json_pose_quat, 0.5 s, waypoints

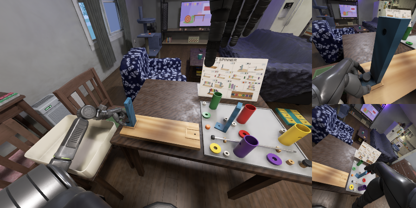R 365 58 514, 0 0 -100, 100 0 0, 96, tips 15 -12 123, 21 106 124, 4 106 125, -13 107 122, -28 104 102. L 407 437 53, 13 -59 -80, -97 -22 0, 22, tips 15 -21 125, 15 -72 125, 6 -44 74, -10 -40 66, -21 -39 59. Base. Head 29 37. Camera 116 45 580, 64 39 -66, 48 -88 -4
{"right": {"position": [0.365, 0.058, 0.514], "rotation": [0.001, 0.707, 0.707, 0.001], "gripper": 0.096, "thumb": [0.015, -0.012, 0.123], "index": [0.021, 0.106, 0.124], "middle": [0.004, 0.106, 0.125], "ring": [-0.013, 0.107, 0.122], "little": [-0.028, 0.104, 0.102]}, "left": {"position": [0.407, 0.437, 0.053], "rotation": [0.199, 0.742, -0.591, 0.249], "gripper": 0.022, "thumb": [0.015, -0.021, 0.125], "index": [0.015, -0.072, 0.125], "middle": [0.006, -0.044, 0.074], "ring": [-0.010, -0.040, 0.066], "little": [-0.021, -0.039, 0.059]}, "base": [0.000, 0.000, 0.000], "head": [0.504, 0.641]}

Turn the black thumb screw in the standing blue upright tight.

{"right": {"position": [0.364, 0.058, 0.515]}, "left": {"position": [0.426, 0.432, 0.054], "rotation": [0.214, 0.746, -0.565, 0.282], "gripper": 0.021, "thumb": [0.015, -0.022, 0.125], "middle": [0.006, -0.044, 0.075], "little": [-0.021, -0.040, 0.060]}, "head": [0.502, 0.641]}
